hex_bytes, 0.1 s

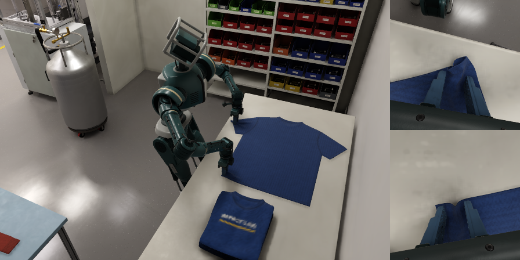R 132 1341 1276, 0 100 0, 42 0 91, 31. L 240 1341 1744, 0 100 -1, 42 1 91, 30. Base. Camera 2156, -2 63 78, 100 3 0

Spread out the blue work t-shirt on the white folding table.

8068127F48158027FEC938008008008027FB80DC74800800800
